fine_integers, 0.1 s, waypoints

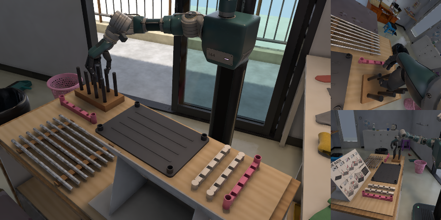R 517 -322 977, 0 0 -100, 87 -49 0, 37, tips 15 21 124, 24 73 125, 6 73 125, -10 41 66, -21 39 60. Base. Camera 1193 537 1536, -65 -49 -58, -61 79 2
51655,-32176,97702,27102,15830,19,3714,1507,2088,12418,2356,7293,12490,602,7311,12495,-969,4067,6613,-2089,3935,5965,0,0,0

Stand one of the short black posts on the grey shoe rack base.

51623,-32135,97332,27108,15831,24,3504,1511,2322,12420,2355,7096,12489,600,7114,12493,-979,3988,6592,-2148,3933,5967,0,0,0
